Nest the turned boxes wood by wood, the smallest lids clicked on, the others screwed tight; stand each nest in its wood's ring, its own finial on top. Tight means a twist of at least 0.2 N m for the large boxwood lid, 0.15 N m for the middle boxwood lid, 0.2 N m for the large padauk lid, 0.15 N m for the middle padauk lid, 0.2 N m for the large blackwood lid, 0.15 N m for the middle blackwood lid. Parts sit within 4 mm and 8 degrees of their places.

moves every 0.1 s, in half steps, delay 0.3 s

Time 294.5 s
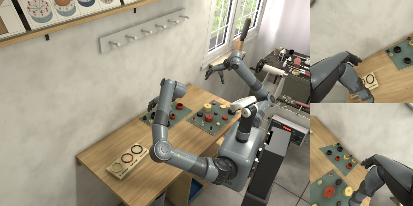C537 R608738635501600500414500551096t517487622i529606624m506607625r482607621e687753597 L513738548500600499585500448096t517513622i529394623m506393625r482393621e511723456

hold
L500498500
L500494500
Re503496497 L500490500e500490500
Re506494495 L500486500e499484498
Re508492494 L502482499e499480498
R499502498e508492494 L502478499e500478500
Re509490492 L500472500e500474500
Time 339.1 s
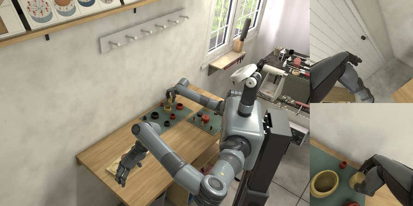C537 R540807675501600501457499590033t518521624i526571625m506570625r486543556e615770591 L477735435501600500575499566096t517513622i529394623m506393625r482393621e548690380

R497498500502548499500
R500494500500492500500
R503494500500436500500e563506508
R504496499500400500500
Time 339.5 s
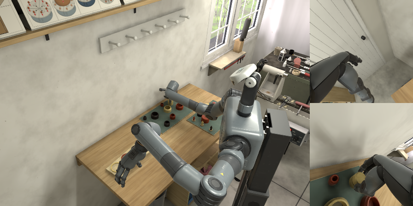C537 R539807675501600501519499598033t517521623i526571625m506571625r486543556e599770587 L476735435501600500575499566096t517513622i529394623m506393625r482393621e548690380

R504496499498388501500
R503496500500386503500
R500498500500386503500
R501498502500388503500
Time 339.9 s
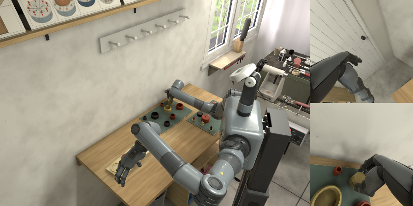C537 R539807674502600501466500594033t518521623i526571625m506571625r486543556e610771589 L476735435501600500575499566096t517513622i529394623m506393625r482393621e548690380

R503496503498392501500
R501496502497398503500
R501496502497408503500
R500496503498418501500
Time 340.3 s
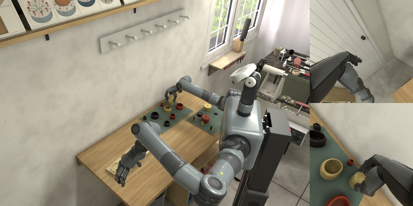C537 R540807674503600502407502536033t518521623i526571625m506571625r486543556e621762599 L476735435501600500575499566096t517513622i529394623m506393625r482393621e548690380

R498496501498436501500
R500494500498468501500
R502496499t503537487m500482492
hold
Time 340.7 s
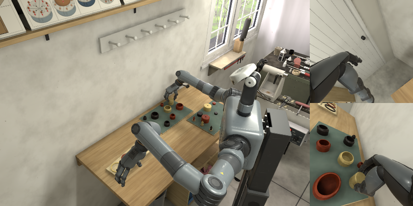C537 R540807675501600502404502471033t518521623i526571625m506571625r486543556e608749608 L476735436501600500575499566096t517513622i529394623m506393625r482393621e548690380

hold
hold
hold
hold
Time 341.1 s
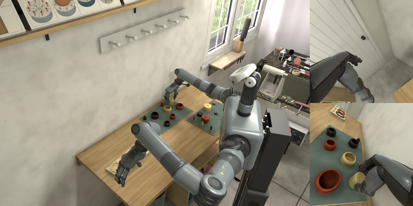C537 R540806675501600501407501464033t517521623i526571625m506571624r486543556e602745610 L476735435501600500575499566096t517513622i529394623m506393625r482393621e548690380

hold
R500506500
R500514500500506500500
R499512498500532500500
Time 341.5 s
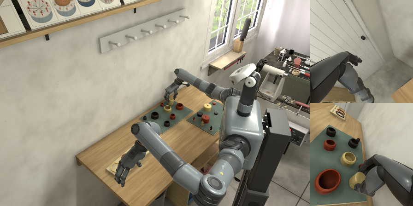C537 R540807675501600501407501464034t517521623i526571625m506571624r486543556e602745610 L476735436501600500575499566096t517513622i529394623m506393625r482393621e548690380

R497510497500560500500
R500510497500576500500
R499510498500588500500e572558459
R499510498500598500500e550560451
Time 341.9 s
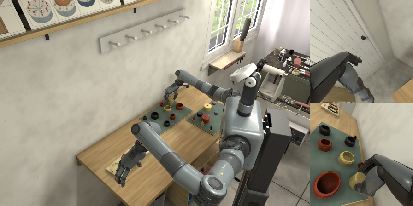C537 R540807675501600502402502480033t516521623i526571625m506571624r486543556e606747609 L476735435501600500575499566096t517513622i529394623m506393625r482393621e548690380

R497510497501604502500e525558449
R497510497501606502500e493556447
R496510498500610500500e461550449
R496510498500612500500
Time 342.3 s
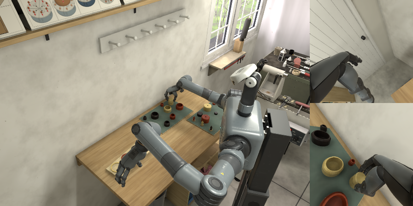C537 R540808675501600501411501546034t516521623i526571625m506571624r486543556e621760601 L477735435501600500575499566096t517513622i529394623m506393625r482393621e548690380

R497510500502614499500t507537487i499481494m500481493
R496510501500614497500
R497502500500580497500
R496494498502532499500
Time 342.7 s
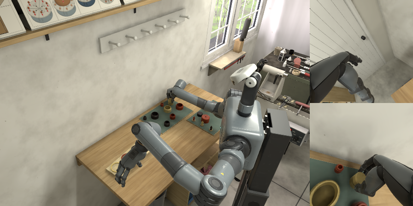C537 R539808675500600501484499599034t516521623i526571625m506571624r486543556e610771589 L477735435501600500575499566096t517513622i529394623m506393625r482393621e548690380

R500492500502474499500
R503494500499422498500e573504510
R507498499499394498500
R507498499500386500500 L503498500
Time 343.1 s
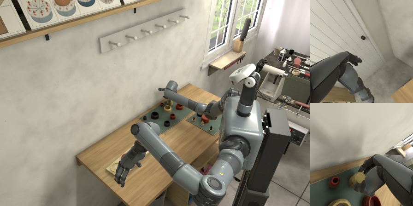C537 R538807675501600502510498599033t518521624i526571624m506570624r486543556e602771588 L476735435501600500575499566096t517513622i529394623m506393625r482393621e548690380

R503498500498388501500 L500500500
R498498501498390501500
R500498500500392503500t503538486m500483493
R503496500500396503500
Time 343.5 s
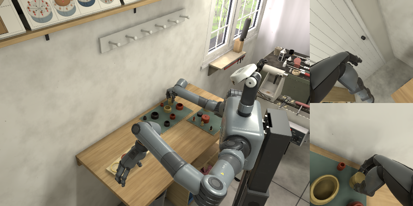C537 R539807674502600501434501575033t518521624i526571624m506570624r486543556e619767594 L477735435501600500575499566096t517513622i529394623m506393625r482393621e548690380

R503494503498402501500
R501494502498410501500
R500496503498418501500
R498502501498440501500
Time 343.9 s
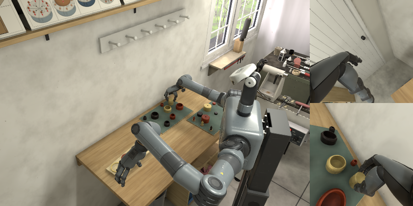C537 R540807674502600502401502516033t517521623i526571624m506570624r486543556e621758603 L476735435501600500575499566096t517513622i529394623m506393625r482393621e548690380

R500506500498472501500
R502510499499510498500
R503510497499546498500
R503510497500568500500
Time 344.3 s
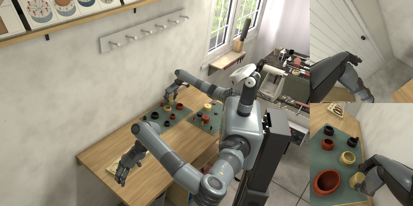C537 R540808675500600502407501464033t517521623i526571624m506570624r486543556e603745610 L476735435501600500575499566096t517513622i529394623m506393625r482393621e548690380

R502510499500582500500e582556464
R500510500500594500500e565556457
R499510498500602500500e543554452
R497510497501604502500e514554450
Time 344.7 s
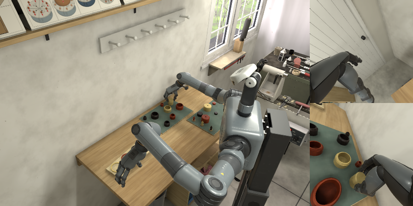C537 R540808675501600502400501500033t516521623i526571624m506571624r486543556e614752607 L477735435501600500575499566096t517513622i529394623m506393625r482393621e548690380

R499510498501606502500e482552450
R499510498500610500500
R497510500500612500500
R497510500500614500500
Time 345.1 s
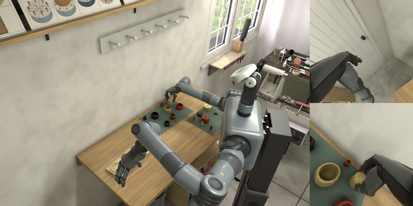C537 R539808675501600501435500576033t516521623i526571624m506571624r486543556e621766595 L476735435501600500575499566096t517513622i529394623m506393625r482393621e548690380

R499506498502604499500
R499498498502562499500
R499492498502512499500
R500492500500452500500
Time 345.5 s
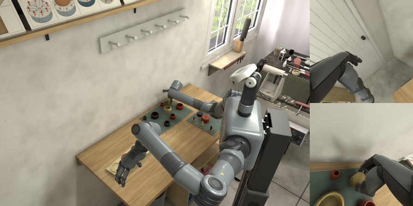C537 R539808675500600501502499600033t516521623i526571624m506571624r486543556e608770590 L476735435501600500575499566096t517513622i529394623m506393625r482393621e548690380

R503496500500408500500e584500514
R504496499500390500500
R504496499498386501500t506537487
R503498500498388501500
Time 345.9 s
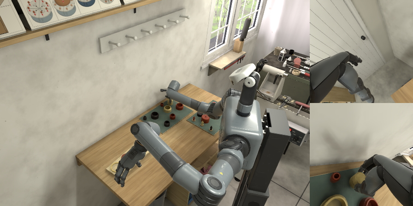C537 R538807675501600501493499600034t516521623i526571624m506571624r486543556e605770589 L476735435501600500575499566096t517513622i529394623m506393625r482393621e548690380

R501498502500392503500
R500496503500394503500
R501494502498398501500
R501494502498406501500
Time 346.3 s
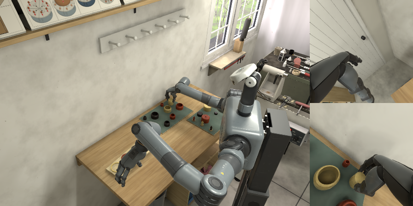C537 R539807674502600502415501553034t518521624i526571624m506571624r486543556e623762599 L476735436501600500575499566096t517513622i529394623m506393625r482393621e548690380

R500496503497416503500
R500498503498424501500
R500502500498452501500
R500510497498486501500
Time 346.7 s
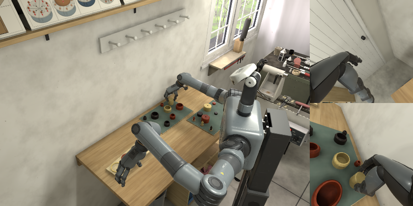C537 R540807675502600502400502492034t518521624i526571624m506571624r486543556e617752607 L476735435501600500575499566096t517513622i529394623m506393625r482393621e548690380

R502510499500526500500
R502508499500558497500
R500510497500574500500e582564464
R500510497500588500500e565572450
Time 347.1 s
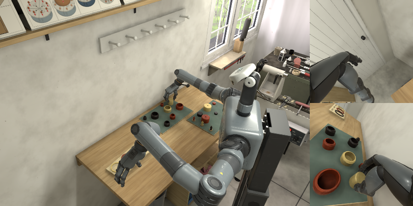C537 R540808675500600502405501467034t518521624i526571624m506570624r486543556e603745610 L476735435501600500575499566096t517513622i529394623m506393625r482393621e548690380

R499510498500600500500e548568445
R497510497501604502500e525560446
R497510497501606502500e496556444
R499510498501610502500
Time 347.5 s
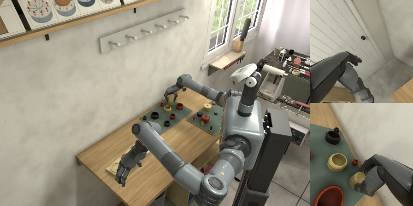C537 R540808675502600502403502525033t517521623i526571624m506571624r486543556e618757604 L477735435501600500575499566096t517513622i529394623m506393625r482393621e548690380

R496510498501614502500
R496510498500616500500
R494508499500614500500
R494508499502584499500
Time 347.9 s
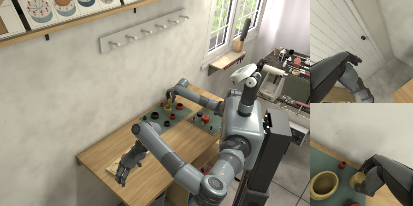C537 R540808675501600501452499587033t517521623i526571624m506571624r486543556e617768593 L477735435501600500575499566096t517513622i529394623m506393625r482393621e548690380

R496508498503538497500
R500508500502510499500
hold
hold
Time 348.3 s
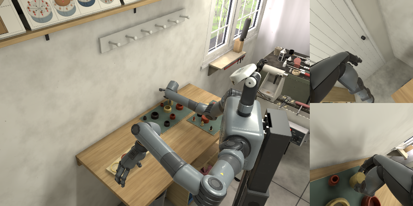C537 R539808675501600502520498598033t517521623i526571624m506571624r486543556e599770587 L476735435501600500575499566096t517513622i529394623m506393625r482393621e548690380

R498502501
R498494501
R500492500500472500500
R500494500500426500500e573508510
